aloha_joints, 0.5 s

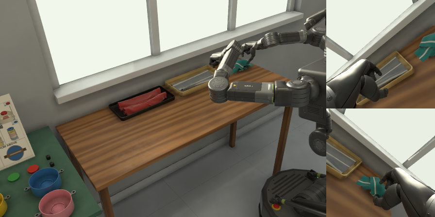R joints 106 30 -85 104 42 -81 76, 625 -73 124, 29 0 -96, 96 0 29, 26, tips 15 19 124, 15 75 126, 6 44 74, -10 40 66, -21 39 59. L joints 96 40 -70 103 46 -81 59, 631 158 124, 20 1 -98, -98 0 -20, 26, tips 15 -19 124, 15 -75 126, 7 -44 74, -10 -41 66, -21 -39 59. Torso joints 147. Base. Camera -568 1289 937, 71 -44 -55, -56 -83 -6
[1.672, 0.701, -1.218, 1.806, 0.805, -1.422, 1.024, 0.27, 0.015, -0.019, 0.124, 0.015, -0.075, 0.126, 0.007, -0.044, 0.074, -0.010, -0.041, 0.066, -0.021, -0.039, 0.059, 1.844, 0.530, -1.487, 1.821, 0.729, -1.407, 1.329, 0.27, 0.015, 0.019, 0.124, 0.015, 0.075, 0.126, 0.006, 0.044, 0.074, -0.010, 0.040, 0.066, -0.021, 0.039, 0.059, 0.147, 0.000, 0.000, 0.000]

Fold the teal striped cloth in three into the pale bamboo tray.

[1.669, 0.704, -1.217, 1.799, 0.807, -1.414, 1.019, 0.27, 0.015, -0.019, 0.124, 0.015, -0.075, 0.126, 0.006, -0.043, 0.074, -0.010, -0.041, 0.065, -0.021, -0.039, 0.059, 1.843, 0.522, -1.488, 1.811, 0.729, -1.405, 1.327, 0.27, 0.015, 0.019, 0.124, 0.015, 0.075, 0.126, 0.006, 0.044, 0.074, -0.010, 0.040, 0.066, -0.021, 0.039, 0.059, 0.147, -0.020, -0.042, -0.001]
